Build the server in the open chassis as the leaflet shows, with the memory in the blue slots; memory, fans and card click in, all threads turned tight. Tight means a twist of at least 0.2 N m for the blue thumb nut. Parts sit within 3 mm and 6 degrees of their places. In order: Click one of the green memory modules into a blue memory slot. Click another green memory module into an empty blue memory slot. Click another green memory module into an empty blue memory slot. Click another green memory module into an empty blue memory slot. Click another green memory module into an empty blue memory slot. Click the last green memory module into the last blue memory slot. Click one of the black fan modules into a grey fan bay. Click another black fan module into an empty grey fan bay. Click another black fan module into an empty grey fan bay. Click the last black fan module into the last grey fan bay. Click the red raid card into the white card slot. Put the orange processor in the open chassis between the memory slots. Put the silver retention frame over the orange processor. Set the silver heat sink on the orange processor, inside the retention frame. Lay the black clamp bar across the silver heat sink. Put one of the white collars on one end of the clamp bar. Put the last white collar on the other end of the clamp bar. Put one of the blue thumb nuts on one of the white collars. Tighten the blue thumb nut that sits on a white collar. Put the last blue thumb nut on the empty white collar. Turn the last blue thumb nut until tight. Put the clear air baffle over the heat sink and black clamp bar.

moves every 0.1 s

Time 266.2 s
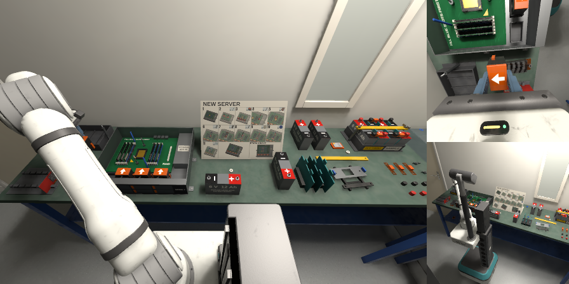C545 R357637385501600500500500400037e415545321 E410546

R542504462500501498500
R539515465500501498500
R534527470
R524539479
R514546487
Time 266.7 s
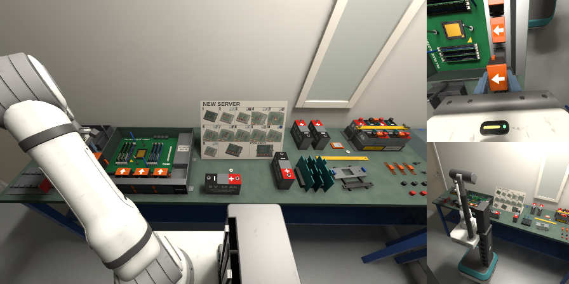C545 R375647369503600501499501400037e423534313 E410546

R506543494
R502534498
R500518500
hold
hold
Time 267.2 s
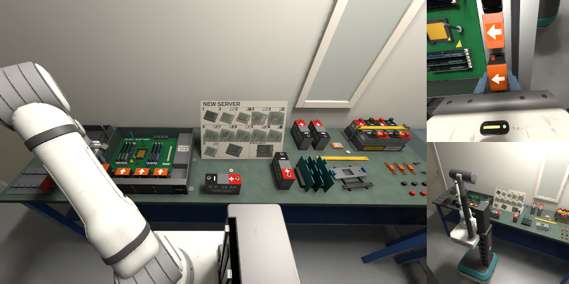C545 R376661367504600500499500400037e420539318 E410546

hold
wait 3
R500504500
R501509500500501500500
R502511499500501502500
R502510500500501503500
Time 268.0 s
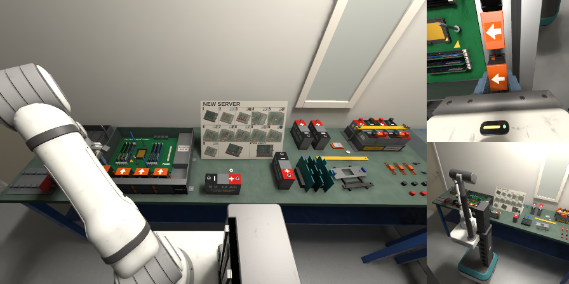C545 R377664367503600500498500400037e419540318 E410546

R501513500500500503500
R501518500
R501522500
R501522500
R501520500
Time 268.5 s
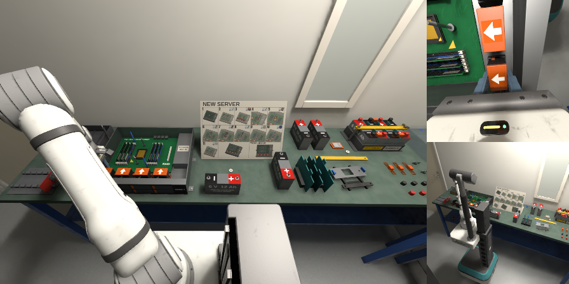C545 R376669368500600500498500400038e417542322 E410546

R501519500
R498501502
hold
hold
hold
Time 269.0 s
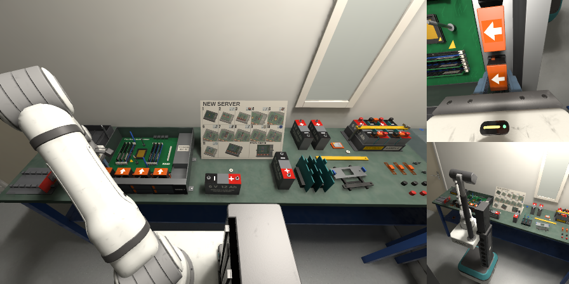C545 R376668368500600500498500400037e418542321 E410546

hold
R498502502501500500510
R498502502501500500509
hold
hold
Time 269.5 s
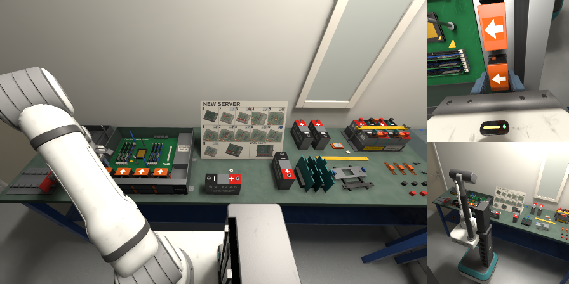C545 R376669368501600500498500400046e418542321 E410546

hold
hold
R500500500
hold
hold
R500485500
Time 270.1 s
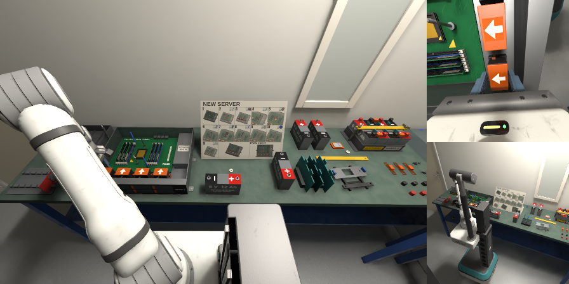C545 R376669368500600500498500400046e418542321 E410546

R500470500
R496455500500497501500
R490452499499492500482
R474463499499481500500
R460481498500471500500
